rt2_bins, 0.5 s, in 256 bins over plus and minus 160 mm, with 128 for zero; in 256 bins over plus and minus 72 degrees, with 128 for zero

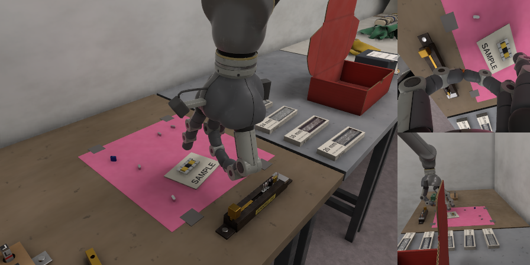R 533 187 59, 5 -2 -100, 87 -49 5, 0, tips 0 -13 157, 30 98 176, 0 9 159, -30 98 176. Base. Camera 316 577 379, 50 -71 -49, -82 -58 0

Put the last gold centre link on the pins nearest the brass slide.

0 81 107 122 128 128 161 255 128 128 128 128 128 128 128 128 128 128 128 128 128 128 128
